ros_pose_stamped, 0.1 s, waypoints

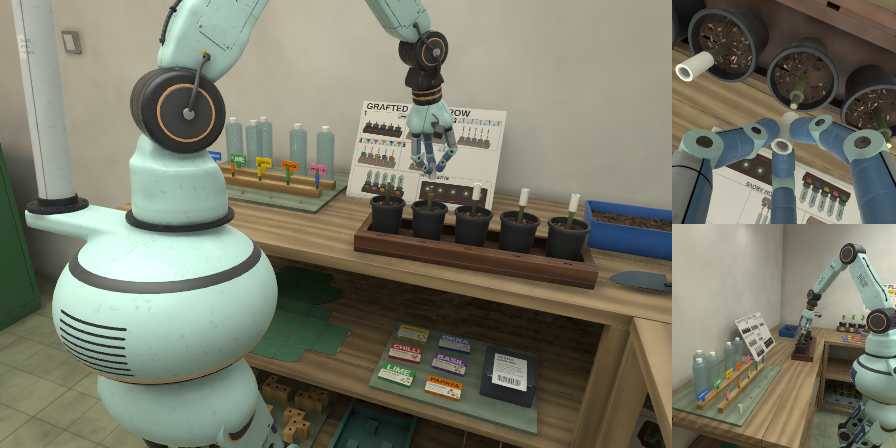R 420 -323 196, 23 -14 -96, 13 99 -11, 11, tips 0 -12 146, 12 7 146, -12 7 146. Base. Camera -594 -481 474, 86 33 -39, 36 -93 2
pose: {position: {x: 0.4199, y: -0.3231, z: 0.1956}, orientation: {x: 0.057, y: 0.989, z: -0.063, w: 0.120}}
gripper: {position: 0.0108}
thumb: {thumb_x: 0.0000, thumb_y: -0.0125, thumb_z: 0.1464}
index: {index_x: 0.0116, index_y: 0.0068, index_z: 0.1462}
middle: {middle_x: -0.0125, middle_y: 0.0067, middle_z: 0.1463}
base: {forward: 0.0000, left: 0.0000, turn_left: 0.000}

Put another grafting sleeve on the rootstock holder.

pose: {position: {x: 0.4204, y: -0.3227, z: 0.1911}, orientation: {x: 0.057, y: 0.989, z: -0.065, w: 0.120}}
gripper: {position: 0.0000}
thumb: {thumb_x: 0.0000, thumb_y: -0.0075, thumb_z: 0.1436}
index: {index_x: 0.0044, index_y: 0.0033, index_z: 0.1427}
middle: {middle_x: -0.0050, middle_y: 0.0026, middle_z: 0.1427}
base: {forward: 0.0002, left: 0.0001, turn_left: 0.000}
